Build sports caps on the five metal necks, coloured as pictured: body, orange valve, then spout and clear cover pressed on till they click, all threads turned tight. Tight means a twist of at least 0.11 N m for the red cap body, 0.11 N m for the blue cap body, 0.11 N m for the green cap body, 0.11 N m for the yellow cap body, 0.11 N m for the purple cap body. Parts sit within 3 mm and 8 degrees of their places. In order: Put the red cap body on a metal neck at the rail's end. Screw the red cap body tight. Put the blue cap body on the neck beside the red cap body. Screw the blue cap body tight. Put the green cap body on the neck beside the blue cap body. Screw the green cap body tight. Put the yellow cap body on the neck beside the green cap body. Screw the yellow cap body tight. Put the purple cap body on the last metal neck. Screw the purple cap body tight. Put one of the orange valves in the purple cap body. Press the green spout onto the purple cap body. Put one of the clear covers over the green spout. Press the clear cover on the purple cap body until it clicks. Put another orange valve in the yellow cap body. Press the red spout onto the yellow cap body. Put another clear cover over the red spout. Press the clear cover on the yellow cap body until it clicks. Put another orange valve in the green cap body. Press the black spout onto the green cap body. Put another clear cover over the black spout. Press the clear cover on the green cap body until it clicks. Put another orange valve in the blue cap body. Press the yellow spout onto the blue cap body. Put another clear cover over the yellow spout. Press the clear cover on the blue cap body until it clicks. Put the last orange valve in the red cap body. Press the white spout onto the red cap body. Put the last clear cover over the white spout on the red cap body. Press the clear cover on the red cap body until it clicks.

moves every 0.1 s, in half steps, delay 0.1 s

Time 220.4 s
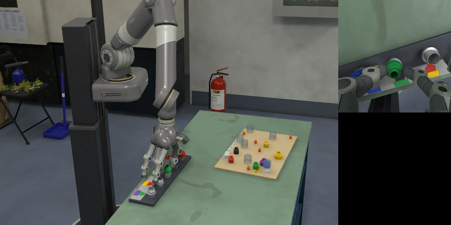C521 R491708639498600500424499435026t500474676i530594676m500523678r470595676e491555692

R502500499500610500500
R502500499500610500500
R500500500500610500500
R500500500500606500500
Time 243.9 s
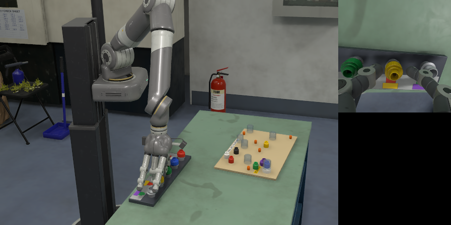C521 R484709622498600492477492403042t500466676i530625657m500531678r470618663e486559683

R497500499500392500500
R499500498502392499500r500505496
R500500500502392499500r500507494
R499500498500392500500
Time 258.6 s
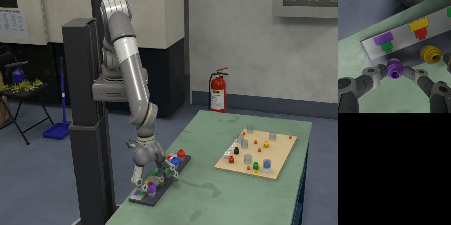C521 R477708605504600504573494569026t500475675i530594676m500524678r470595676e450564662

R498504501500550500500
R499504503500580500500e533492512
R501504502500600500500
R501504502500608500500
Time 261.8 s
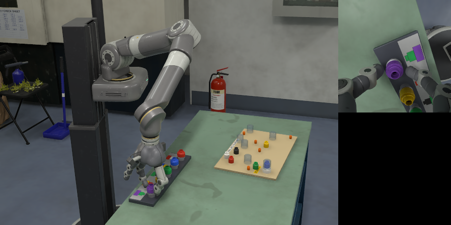C521 R477708605497600504433495574040t500467676i530609669m500531678r470609669e511591682

R500500500500448500500i500511491r500512490
R500500500500422500500i500507494r500508493
R501502502501404502500
R499502503499396503500i500505496r500503497
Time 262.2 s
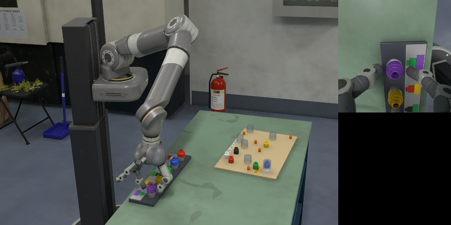C521 R477709605495600502407494536042t500467676i530620661m500531678r470620661e509587681

R501502502499392503500r500503497
R499500503499392503500
R499500503498394501500i500501499r500503497
R498500501500394500500r500506494
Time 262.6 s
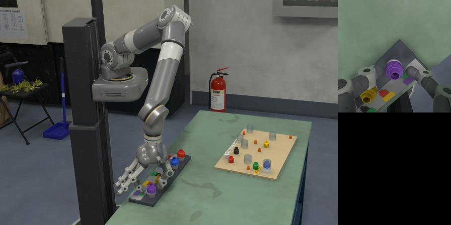C521 R477709605493600497410492457042t500467676i530625657m500531678r470618663e502577680

R498500501500394500500
R500500500500394500500
R500498500500394500500
R497498499500394500500
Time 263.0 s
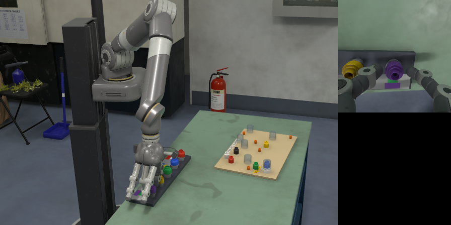C521 R477709605498600493470492405042t500467676i530624657m500531678r470619662e489568676

R497500499500394500500
R500500500500394500500
R500500500500394500500
R499498498502392499500
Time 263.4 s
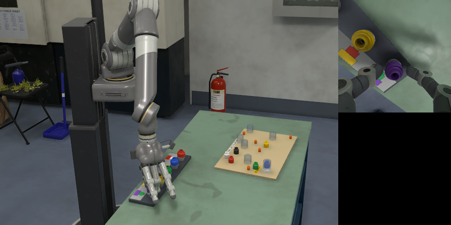C521 R477709605503600493550492414042t500467676i530624657m500531678r470619662e474562671

R499500498502394499500
R499500498500394500500
R499500503500394500500
R500500500502394499500
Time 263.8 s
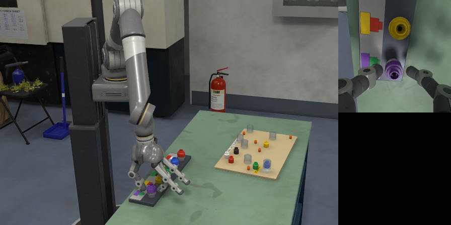C521 R477709605507600498597493478042t500467676i530624657m500531678r470619662e461562666

R499500498502398499500t500504500m500496500
R499500498500414500500t500505500m500495500e474510488
R500500500500434500500
R501500502500454500500t500505500m500495500
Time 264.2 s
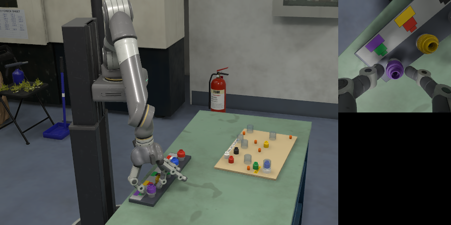C521 R477709605507600504588492547035t500470676i530624657m500528678r470619662e452564662

R500500500500468500500t500504500m500495500
R500500500500484500500t500504500m500495500
Rt500501500m500499500
Rt500507498i500497502m500487496r500504497
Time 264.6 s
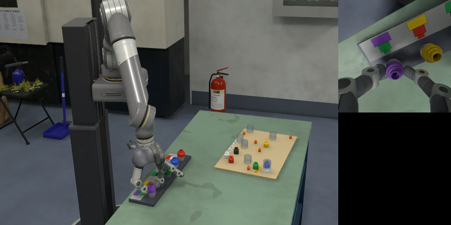C521 R477709605506600505576492564029t500473676i530624657m500525678r470619662e450565661

Rt500515494i500494505m500476490r500501500
R500500500500504500500t500521492i500493506m500469486r500496503
R500500500500526500500t500520492i500492506r500491507
R500498500500554500500t500520492i500492506m500469486r500492506
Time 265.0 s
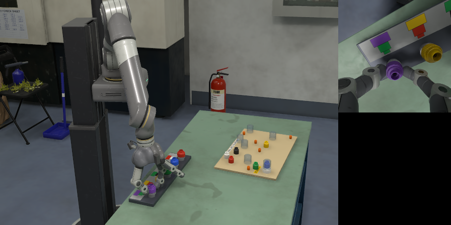C521 R477709605506600505579492561025t500475675i530619662m500523677r470616664e450565661

R501498502500582500500i500492506r500495503
R501498502499602498500t500520493i500492505r500498501
R501498502499610498500i500492505
R501498502500610500500i500492505r500503498
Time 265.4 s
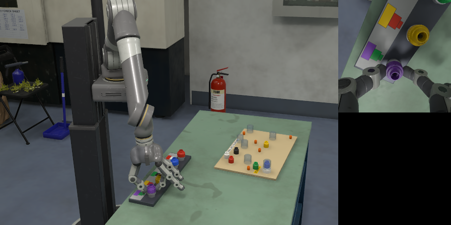C521 R477709605508600500600492499025t500475675i530608669m500523677r470604672e455563664

R501498502500610500500i500492505m500470487
R503498501500612500500
R503498501500612500500
R502498499500610500500e572510526
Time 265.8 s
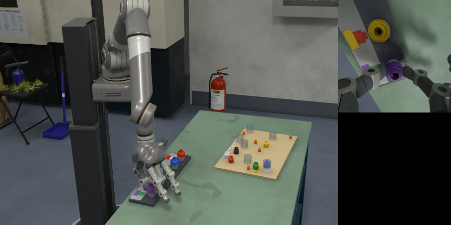C521 R477710605505600494565492424025t500475675i530600674m500522677r470605672e467562668

R502498499500610500500
R502498499500612500500
R502500499500612500500
R502498499498610501500
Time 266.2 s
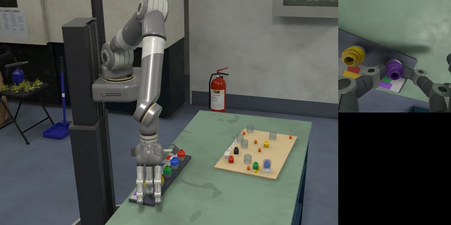C521 R477710605499600493485493401025t500474675i530599675m500522677r470605672e482565674

R502498499498610501500
R500500500500612500500
R500500500501612502500
R500500500501610502500
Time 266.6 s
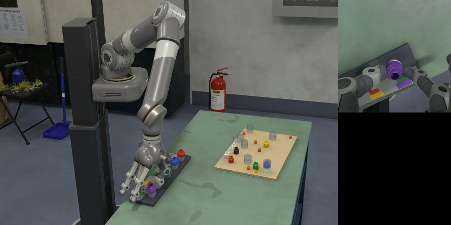C521 R477710605494600496416493447025t500475675i530599675m500523678r470605672e497573679

R500500500498610501500
R500502500498608501500
R500502500500592500500
R500502500500574500500
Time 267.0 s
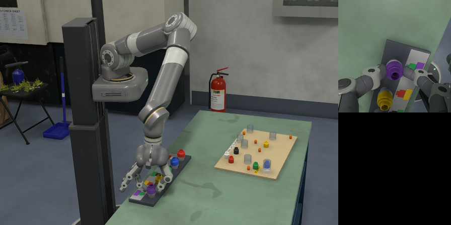C521 R477710605493600502404493525025t500475675i530599675m500523678r470605672e507584682

R500502500501558502500
R500502500501546502500
R498502501500536500500
R498502501500528500500
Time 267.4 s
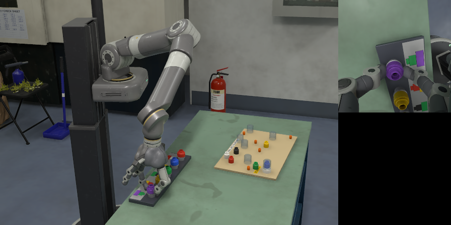C521 R477710605494600505422492562025t500475675i530599675m500523678r470605672e511591682

R498502501500520500500
R498502501500516500500
hold
hold
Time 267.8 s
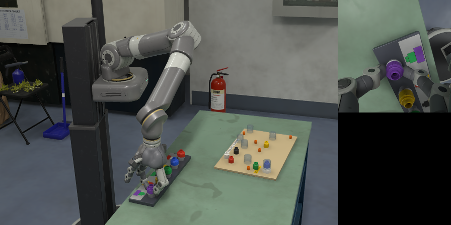C521 R477710605495600505432493573025t500475675i530599675m500523678r470605672e511592682

R498500501t500515495m500476491r500502499
Rt500505499m500492498r500501500
Rt500499500m500501500
R498500501t500498500m500502500
Rt500497500m500503500
